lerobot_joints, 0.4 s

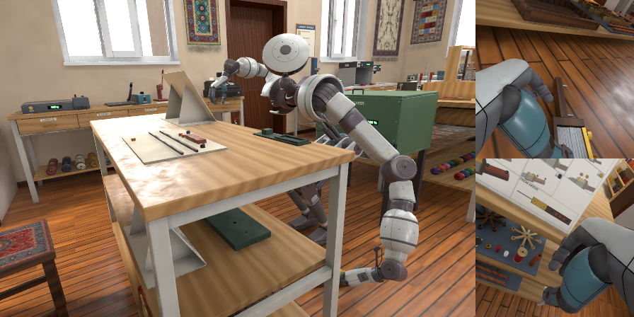R joints 104 123 -36 141 -76 62 -149, 466 -431 896, -1 0 -100, 100 0 -1, 30, tips 21 33 153, 30 83 154, 6 83 154. L joints 10 40 -1 59 -49 60 110, 220 489 85, -18 -73 -66, -98 13 13, 57, tips 21 -5 153, 21 -111 154, 8 -54 93. Torso joints 127. Camera 1108 1272 1034, -39 -88 -29, -91 42 -4
{"right_j1.pos": 103.7, "right_j2.pos": 123.2, "right_j3.pos": -35.6, "right_j4.pos": 141.3, "right_j5.pos": -76.4, "right_j6.pos": 61.8, "right_j7.pos": -148.7, "right_grip.pos": 25, "right_thumb_x.pos": 21.4, "right_thumb_y.pos": 32.9, "right_thumb_z.pos": 153.0, "right_index_x.pos": 30.1, "right_index_y.pos": 82.7, "right_index_z.pos": 154.3, "right_middle_x.pos": 6.3, "right_middle_y.pos": 83.2, "right_middle_z.pos": 154.4, "left_j1.pos": 9.8, "left_j2.pos": 40.0, "left_j3.pos": -0.9, "left_j4.pos": 59.0, "left_j5.pos": -48.7, "left_j6.pos": 60.5, "left_j7.pos": 109.7, "left_grip.pos": 48, "left_thumb_x.pos": 21.1, "left_thumb_y.pos": -4.8, "left_thumb_z.pos": 153.0, "left_index_x.pos": 21.2, "left_index_y.pos": -110.7, "left_index_z.pos": 154.3, "left_middle_x.pos": 8.4, "left_middle_y.pos": -54.3, "left_middle_z.pos": 92.9, "t1.pos": 126.7}

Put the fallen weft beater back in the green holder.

{"right_j1.pos": 103.7, "right_j2.pos": 123.2, "right_j3.pos": -35.6, "right_j4.pos": 141.3, "right_j5.pos": -76.4, "right_j6.pos": 61.8, "right_j7.pos": -148.7, "right_grip.pos": 25, "right_thumb_x.pos": 21.4, "right_thumb_y.pos": 32.7, "right_thumb_z.pos": 153.0, "right_index_x.pos": 30.0, "right_index_y.pos": 82.7, "right_index_z.pos": 154.3, "right_middle_x.pos": 6.3, "right_middle_y.pos": 83.3, "right_middle_z.pos": 154.3, "left_j1.pos": 3.1, "left_j2.pos": 39.8, "left_j3.pos": 0.7, "left_j4.pos": 69.8, "left_j5.pos": -51.9, "left_j6.pos": 48.9, "left_j7.pos": 108.1, "left_grip.pos": 62, "left_thumb_x.pos": 21.1, "left_thumb_y.pos": 7.2, "left_thumb_z.pos": 153.0, "left_index_x.pos": 21.1, "left_index_y.pos": -123.4, "left_index_z.pos": 154.4, "left_middle_x.pos": 8.4, "left_middle_y.pos": -54.3, "left_middle_z.pos": 93.0, "t1.pos": 126.7}
